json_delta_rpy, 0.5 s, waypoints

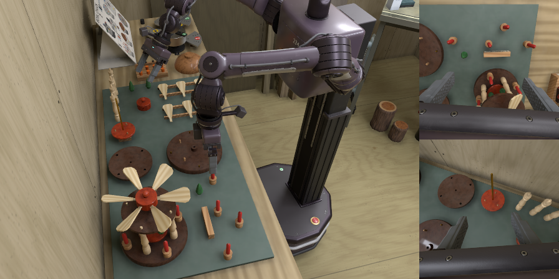R 634 -186 278, 60 20 -78, 33 -94 0, 70. L 555 301 303, 2 8 -100, 23 97 8, 110. Base. Camera 810 978 1127, -24 -65 -72, -94 35 0

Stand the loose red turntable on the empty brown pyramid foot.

{"right": {"position": {"x": 106.8, "y": 28.0, "z": -26.8}, "rotation": {"roll": -0.9, "pitch": 3.0, "yaw": 9.1}, "grip": 0.30}, "left": {"position": {"x": -13.0, "y": 33.8, "z": -40.9}, "rotation": {"roll": 6.7, "pitch": 0.0, "yaw": -19.8}, "grip": 0.40}, "base": {"forward": -0.2, "left": 0.0, "turn_left": 0.0}}
